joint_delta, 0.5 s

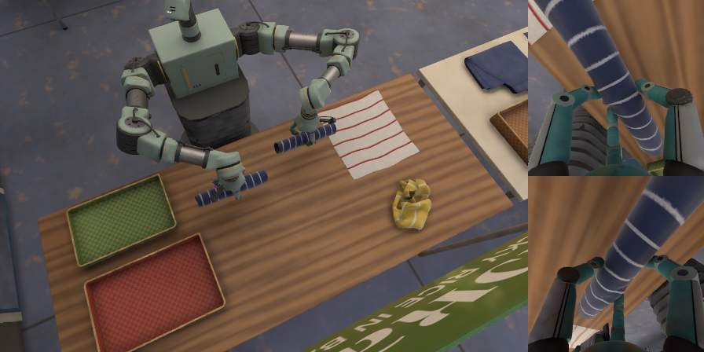R joints 114 15 -117 81 148 -92 -96, 533 -67 141, -7 0 -100, -100 0 7, 69, tips 0 -29 152, 39 29 147, -40 29 147. L joints 105 55 -95 115 -118 112 24, 445 275 136, 3 0 -100, 100 0 3, 45, tips 0 39 148, 19 -18 145, -19 -18 144. Torso joints 255. Base. Camera 926 -124 1203, -34 16 -93, 41 91 1

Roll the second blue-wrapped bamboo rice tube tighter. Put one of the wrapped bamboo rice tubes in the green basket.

R501500500501501499501485t500514496i499493500m501493500 L501501500501500501500485t500480494i492511495m508512495 B499481500
